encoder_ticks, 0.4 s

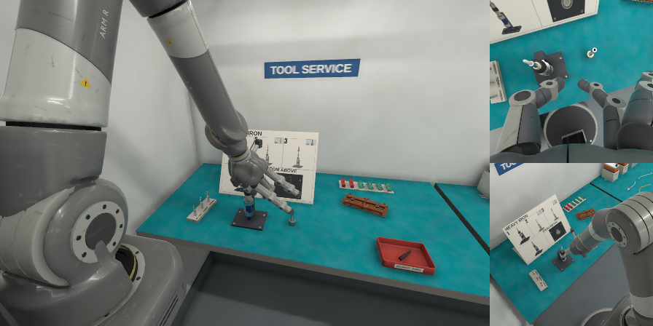R joints 1 21 -14 135 -8 -2 107, 534 -137 173, 41 -18 -89, -35 -94 2, 23, tips 0 -24 175, 30 122 159, 0 22 178, -30 124 157. Torso joints 826. Base. Camera -97 -284 590, 87 26 -43, 26 -96 -5
2055,2283,1886,3586,1953,2028,3262,23,0,-24,175,30,122,159,0,22,178,-30,124,157,826,0,0,2048

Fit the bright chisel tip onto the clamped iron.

1821,2284,1817,3640,2167,1912,3211,24,0,-24,175,30,125,156,0,22,178,-30,125,157,826,0,0,2048
